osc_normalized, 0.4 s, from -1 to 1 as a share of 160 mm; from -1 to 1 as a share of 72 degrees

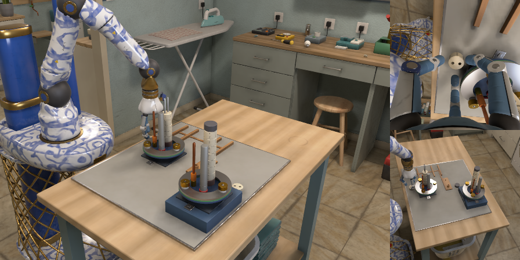R 326 216 884, 0 -1 -100, 95 -32 0, 46, tips 0 -31 146, 27 15 147, -27 15 147. Base. Camera 1227 -717 1538, -53 72 -45, 80 60 1

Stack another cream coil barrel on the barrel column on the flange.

[0.017, -0.008, -0.063, 0.000, 0.000, 0.000, 0.36, 0.000, 0.000, 0.000, 0.000, 0.000, 0.000, 0.000, 0.000, 0.000, 0.000, 0.000, 0.000]
